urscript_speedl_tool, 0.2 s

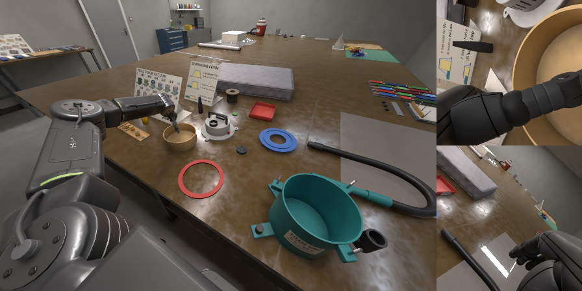R 549 214 163, 8 97 24, 31 -26 91, 81, tips 13 -10 103, 18 89 104, 3 90 105, -11 90 102, -24 88 86. L -275 453 658, -57 82 11, -42 -17 -89, 66, tips 99 -3 50, 18 -87 105, 3 -77 105, -10 -68 102, -13 -29 52. Base. Head 31 43. Camera 567, 0 68 73, 100 0 0

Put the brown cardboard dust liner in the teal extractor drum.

speedl(in_tool([0.001, -0.002, -0.002, 0.00, 0.00, 0.00]), a=5) # right
rq_move(0) # right
set_thumb([0.000, 0.000, 0.000]) # right
set_index([0.000, 0.000, 0.000]) # right
set_middle([0.000, 0.000, 0.000]) # right
set_ring([0.000, 0.000, 0.000]) # right
set_little([0.000, 0.000, 0.000]) # right
speedl(in_tool([0.077, -0.027, 0.096, 0.03, -0.01, 0.03]), a=5) # left
rq_move(45) # left
set_thumb([0.000, 0.000, 0.000]) # left
set_index([0.000, 0.000, 0.000]) # left
set_middle([0.000, 0.000, 0.000]) # left
set_ring([0.000, 0.000, 0.000]) # left
set_little([0.000, 0.000, 0.000]) # left
set_base([0.000, 0.000, 0.00])
set_head([0.00, 0.00])
